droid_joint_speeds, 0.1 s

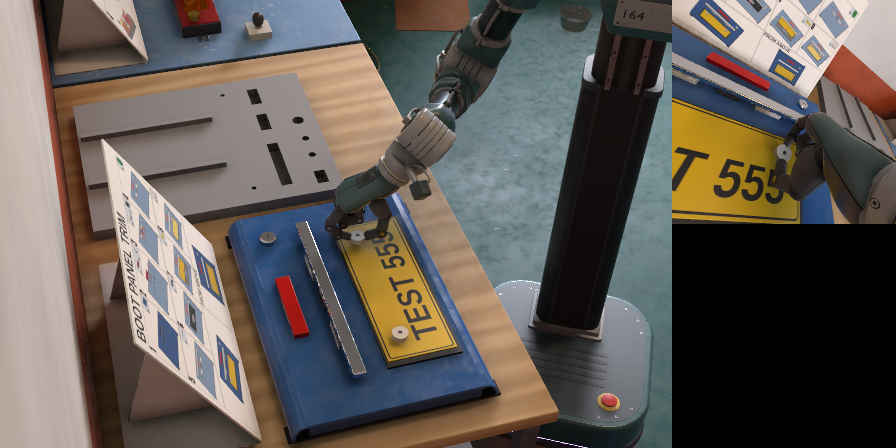R joints -13 19 13 117 -12 -90 66, 377 -394 47, 6 1 -100, 30 -95 1, 10, tips 18 29 106, 18 64 108, 7 45 62, -10 42 56, -22 41 51. Torso joints 760. Base. Camera 1623 -111 1271, -71 -18 -68, -26 97 1

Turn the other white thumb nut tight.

[0.77, -0.50, 0.07, -0.58, -0.94, -1.03, 1.01, 1.00, 0.000, 0.000, 0.000, 0.000, 0.000, 0.000, 0.000, 0.000, 0.000, 0.000, 0.000, 0.000, 0.000, 0.000, 0.000, -0.001, 0.000, 0.000, 0.00]
